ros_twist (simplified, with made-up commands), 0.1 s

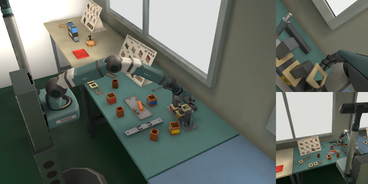R 774 -260 969, -1 -22 -98, 100 -7 0, 60, tips 14 10 124, 24 85 126, 7 85 126. Base. Camera -96 -1201 1994, 39 71 -59, 87 -49 -1

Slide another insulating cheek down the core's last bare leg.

twist: {linear: {x: 0.000, y: 0.000, z: 0.000}, angular: {x: 0.00, y: 0.00, z: 0.00}}
gripper: {position: 0.064}
thumb: {thumb_x: 0.009, thumb_y: 0.000, thumb_z: 0.000}
index: {index_x: 0.000, index_y: 0.000, index_z: 0.000}
middle: {middle_x: 0.000, middle_y: 0.000, middle_z: 0.000}
cmd_vel: {linear: {x: 0.000, y: 0.000}, angular: {z: 0.00}}
